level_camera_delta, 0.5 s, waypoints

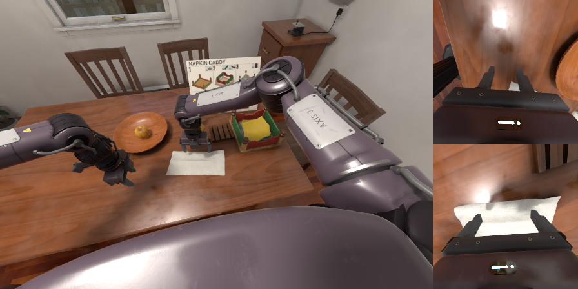R -96 611 378, 0 100 1, 100 0 -1, 110. L -338 548 212, 0 100 1, -20 -1 98, 49. Base. Head -12 56. Camera 666, 0 83 56, 100 0 0

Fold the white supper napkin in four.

R501529502500500501500 L500500500 B500500500
